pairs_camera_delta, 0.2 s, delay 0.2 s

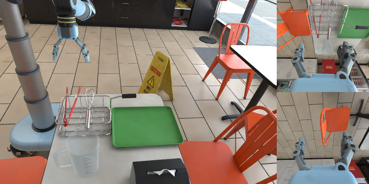R -877 -72 630, -9 78 62, 99 -1 16, 104. L -275 -129 781, -5 88 47, 99 -1 14, 104. Camera 1509, 9 -78 -62

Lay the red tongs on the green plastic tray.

R: position x=+0 y=+0 z=+0 | L: position x=-34 y=+7 z=-15 rotation rx=-0.3 ry=-0.9 rz=-0.1
